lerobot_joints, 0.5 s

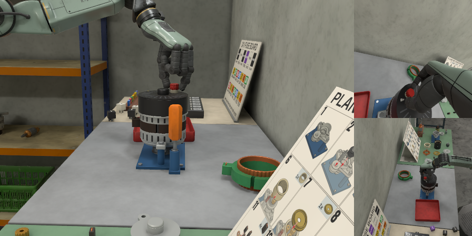R joints 8 17 91 -30 -86 52, 640 -171 196, 1 0 -100, 44 -90 0, 16, tips 19 31 149, 20 80 150, 8 52 84, -13 48 77. Torso joints 817. Base. Camera 238 -950 323, 45 86 -25, 89 -46 2
{"j1.pos": 8.1, "j2.pos": 17.1, "j3.pos": 91.1, "j4.pos": -29.9, "j5.pos": -85.8, "j6.pos": 52.4, "grip.pos": 14, "thumb_x.pos": 19.4, "thumb_y.pos": 31.3, "thumb_z.pos": 148.9, "index_x.pos": 20.3, "index_y.pos": 79.9, "index_z.pos": 150.3, "middle_x.pos": 8.4, "middle_y.pos": 52.2, "middle_z.pos": 84.3, "ring_x.pos": -13.2, "ring_y.pos": 48.2, "ring_z.pos": 77.5, "t1.pos": 817.2, "forward.pos": 0.0, "left.pos": 0.0, "turn_left.pos": 0.0}

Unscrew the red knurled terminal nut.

{"j1.pos": 4.7, "j2.pos": 29.8, "j3.pos": 71.1, "j4.pos": -37.7, "j5.pos": -105.6, "j6.pos": 92.5, "grip.pos": 10, "thumb_x.pos": 19.5, "thumb_y.pos": 36.0, "thumb_z.pos": 148.5, "index_x.pos": 20.1, "index_y.pos": 77.5, "index_z.pos": 149.9, "middle_x.pos": 7.4, "middle_y.pos": 52.1, "middle_z.pos": 89.6, "ring_x.pos": -13.2, "ring_y.pos": 48.5, "ring_z.pos": 78.9, "t1.pos": 817.2, "forward.pos": 0.0, "left.pos": 0.0, "turn_left.pos": 0.0}
